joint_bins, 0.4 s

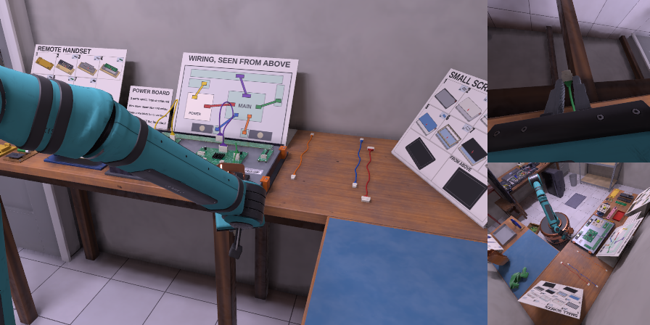R joints 22 2 129 63 40 -103, 664 -108 742, 57 38 -72, -55 83 0, 16. Base. Camera -105 -508 1347, 81 40 -44, 44 -90 -1

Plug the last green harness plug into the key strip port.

130 114 119 102 140 160 0 128 128 128
